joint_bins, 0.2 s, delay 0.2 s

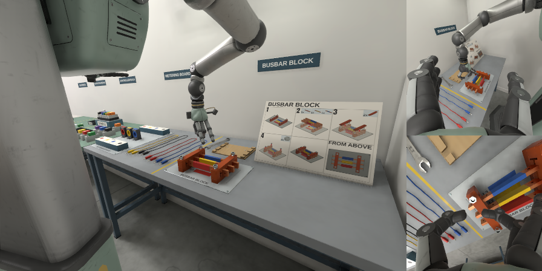R joints 75 25 -99 87 -73 -13 -66, 517 -116 121, 1 1 -100, -80 -60 -1, 25, tips 0 -23 129, 23 102 129, 0 20 131, -23 101 131. L joints -11 51 25 127 -68 40 131, 388 193 448, 14 -98 -15, -98 -12 -14, 126, tips 0 76 145, 23 -74 147, 0 -74 147, -23 -74 147. Torso joints 891. Base. Camera -295 -374 387, 92 27 -29, 26 -96 -7

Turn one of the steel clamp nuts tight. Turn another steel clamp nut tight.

128 128 128 128 128 128 128 51 128 128 128 128 128 128 128 128 128 128 128 128 128 128 128 128 128 128 128 255 128 128 128 128 128 128 128 128 128 128 128 128 128 128 128 125
